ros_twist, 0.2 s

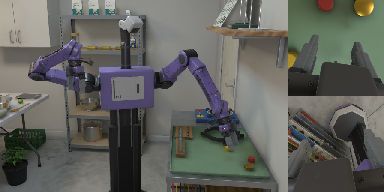R 344 -298 358, 0 0 -100, -81 -59 0, 94. L 587 477 83, 30 30 -91, 71 -70 0, 60. Base. Camera 1852 -232 705, -95 18 -25, 19 98 0

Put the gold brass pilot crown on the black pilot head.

right_twist: {linear: {x: 0.000, y: 0.000, z: 0.000}, angular: {x: 0.00, y: 0.00, z: 0.00}}
right_gripper: {position: 0.094}
left_twist: {linear: {x: -0.004, y: 0.002, z: 0.001}, angular: {x: 0.00, y: 0.00, z: 0.00}}
left_gripper: {position: 0.060}
cmd_vel: {linear: {x: 0.000, y: 0.000}, angular: {z: -0.22}}
